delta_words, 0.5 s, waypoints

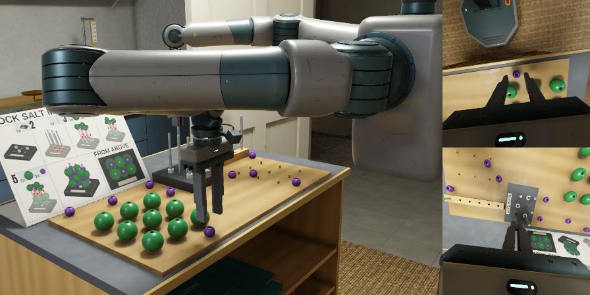R -139 307 1372, 0 100 0, -62 0 -78, 7. L -35 429 966, 0 100 0, -63 0 -78, 44. Base. Camera 502, -1 27 96, 100 2 0

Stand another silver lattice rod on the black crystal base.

R left 1 down 30 near 1 tipaway 0 close 7 L right 0 B500500500
